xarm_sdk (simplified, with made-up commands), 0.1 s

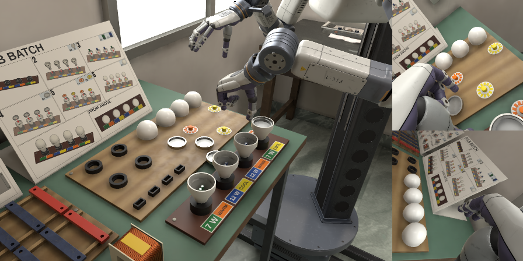R 449 30 987, 30 16 -94, 83 44 34, 96, tips 15 -12 123, 21 106 124, 4 106 125, -13 107 122, -28 104 102. L 389 320 935, -6 -8 -100, -79 62 0, 42, tips 15 -8 124, 15 -86 126, 6 -44 74, -10 -40 66, -22 -39 59. Base. Camera 489 1061 1358, 0 -84 -55, -100 -1 1
right.set_servo_cartesian([449.3, 29.5, 987.4, 160.3, 0.2, 118.0])
right.set_gripper_position(850)
right.move_thumb(14.9, -12.1, 123.1)
right.move_index(21.1, 105.7, 124.2)
right.move_middle(4.0, 106.3, 125.3)
right.move_ring(-12.5, 106.7, 121.6)
right.move_little(-28.1, 104.4, 102.2)
left.set_servo_cartesian([388.6, 319.6, 935.1, -179.7, -5.5, -128.3])
left.set_gripper_position(368)
left.move_thumb(14.7, -8.1, 124.1)
left.move_index(15.1, -85.7, 125.6)
left.move_middle(6.1, -43.7, 73.8)
left.move_ring(-9.8, -40.3, 65.8)
left.move_little(-21.7, -39.2, 59.2)
base.move(0.0, 0.0, 0.0)

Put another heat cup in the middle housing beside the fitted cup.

right.set_servo_cartesian([449.2, 29.5, 987.5, 160.3, 0.1, 118.0])
right.move_thumb(14.9, -12.0, 123.1)
left.set_servo_cartesian([435.1, 320.9, 911.1, -179.1, -2.0, -120.3])
left.move_thumb(14.7, -7.9, 124.1)
left.move_index(15.1, -85.9, 125.6)
left.move_middle(6.1, -43.8, 73.2)
left.move_ring(-9.8, -40.3, 66.2)
left.move_little(-21.4, -39.2, 59.0)
base.move(0.1, 0.0, 0.0)
